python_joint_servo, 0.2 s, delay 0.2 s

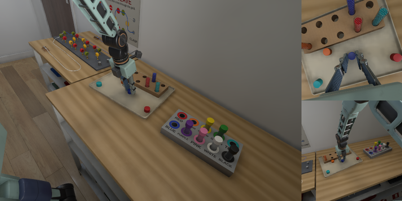R joints -41 48 -6 95 3 20 10, 533 346 30, 27 13 -95, 42 -91 0, 27. Torso joints 369. Base. Camera 287 -248 517, 41 64 -65, 89 -45 10
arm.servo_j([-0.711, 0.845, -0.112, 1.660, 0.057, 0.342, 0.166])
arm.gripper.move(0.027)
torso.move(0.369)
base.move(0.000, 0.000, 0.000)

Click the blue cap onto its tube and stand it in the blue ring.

arm.servo_j([-0.712, 0.833, -0.113, 1.663, 0.056, 0.351, 0.166])
arm.gripper.move(0.002)
